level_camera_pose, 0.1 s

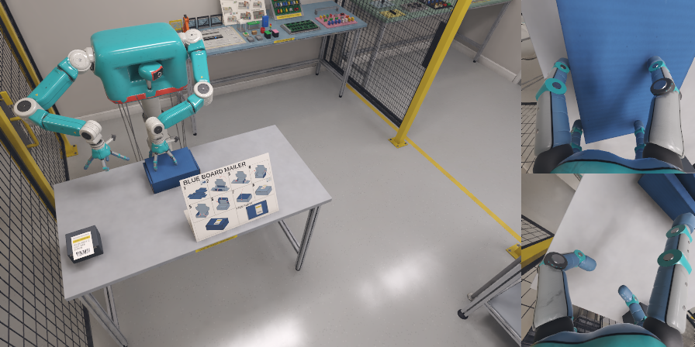R -665 1187 1113, 6 100 0, 30 -1 -95, 46, tips 0 -30 111, 95 0 109, 0 30 111, -96 0 108. L -433 1239 1208, 2 100 -5, 95 -4 -30, 126, tips 0 72 123, 69 0 124, 0 -70 124, -72 0 123. Base. Camera 2185, 4 74 68, 100 -5 0
R334797528506600500530499405046t500500500i500500500m500500500r500500500 L392810552502600495595496470126t500500500i500500500m500500500r500500500 B500500500

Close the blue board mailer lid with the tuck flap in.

Rt500499499i502500498 L391811553501600499595499470126t500496501i502500499m500498499r503500501
